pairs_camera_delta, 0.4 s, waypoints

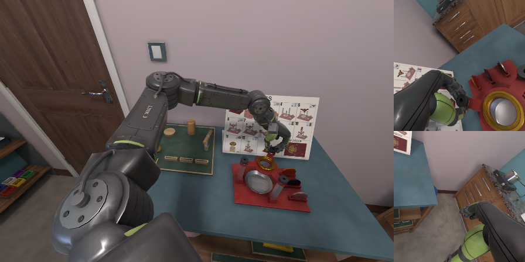R 497 291 149, 0 79 62, 77 -39 50, 96, tips 15 -12 123, 21 106 124, 4 106 125, -13 107 122, -28 104 102. L 298 69 591, 1 78 63, -100 2 -1, 17, tips 14 -32 124, 24 -65 126, 6 -63 125, -10 -42 56, -22 -42 51. Base. Head 51 38. Camera 573, 0 -79 -62

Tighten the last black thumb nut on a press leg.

R: position x=+0 y=+0 z=+0 rotation rx=+0.0 ry=+0.0 rz=+0.0 | L: position x=+0 y=+2 z=+0 rotation rx=-0.2 ry=+29.1 rz=+23.5 grip=-15 thumb thumb_x=+2 thumb_y=-16 thumb_z=-5 index index_x=-2 index_y=+13 index_z=-4 middle middle_x=+0 middle_y=+6 middle_z=-3 ring ring_x=+0 ring_y=+0 ring_z=+0 little little_x=+0 little_y=+0 little_z=+0 | base forward=+0 left=+0 turn_left=+0.0
